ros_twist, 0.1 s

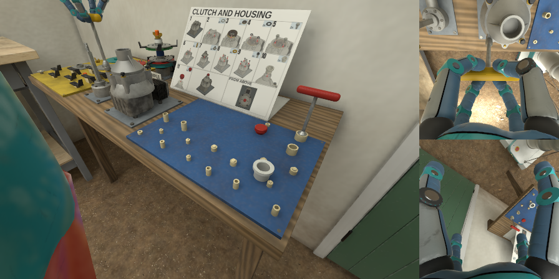R 382 -249 1301, 0 0 -100, 0 100 0, 126, tips 0 -73 123, 72 0 123, 0 72 123, -72 0 123. L 283 641 1055, 0 1 -100, 82 -58 -1, 18, tips 0 15 122, 16 0 122, 0 -16 122, -16 0 122. Base. Head 47 37. Camera 135 63 1088, 54 58 -61, 73 -68 0

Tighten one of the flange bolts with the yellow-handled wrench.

right_twist: {linear: {x: 0.000, y: 0.000, z: 0.000}, angular: {x: 0.00, y: 0.00, z: 0.00}}
right_gripper: {position: 0.126}
right_thumb: {thumb_x: 0.000, thumb_y: 0.000, thumb_z: 0.000}
right_index: {index_x: 0.000, index_y: 0.000, index_z: 0.000}
right_middle: {middle_x: 0.000, middle_y: 0.000, middle_z: 0.000}
right_ring: {ring_x: 0.000, ring_y: 0.000, ring_z: 0.000}
left_twist: {linear: {x: 0.002, y: 0.005, z: -0.001}, angular: {x: -0.02, y: 0.01, z: -2.02}}
left_gripper: {position: 0.004}
left_thumb: {thumb_x: 0.000, thumb_y: 0.000, thumb_z: 0.000}
left_index: {index_x: 0.000, index_y: 0.000, index_z: 0.000}
left_middle: {middle_x: 0.000, middle_y: 0.000, middle_z: 0.000}
left_ring: {ring_x: 0.000, ring_y: 0.000, ring_z: 0.000}
cmd_vel: {linear: {x: 0.000, y: 0.000}, angular: {z: 0.00}}
head: {pan: 0.00, tilt: 0.00}
